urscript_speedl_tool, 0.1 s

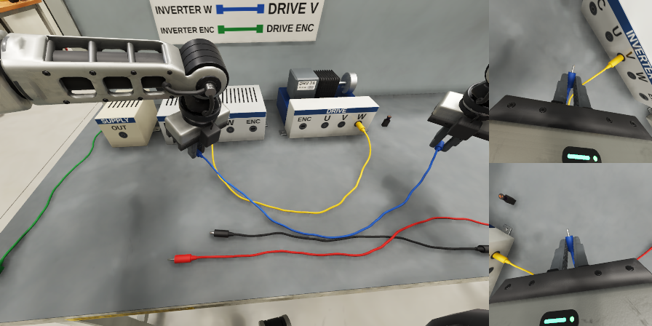R 465 308 362, 23 94 25, 74 -1 -68, 12. L -110 308 339, -25 94 24, 70 1 71, 12. Base. Head -11 46. Camera 388, 0 72 70, 100 0 0

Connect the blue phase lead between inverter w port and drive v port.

speedl(in_tool([-0.008, -0.148, -0.001, 0.22, -0.01, -0.67]), a=5) # right
rq_move(254) # right
speedl(in_tool([0.032, 0.073, 0.012, -0.22, -0.04, 0.56]), a=5) # left
rq_move(254) # left
set_base([0.000, 0.000, 0.00])
set_head([0.00, 0.00])
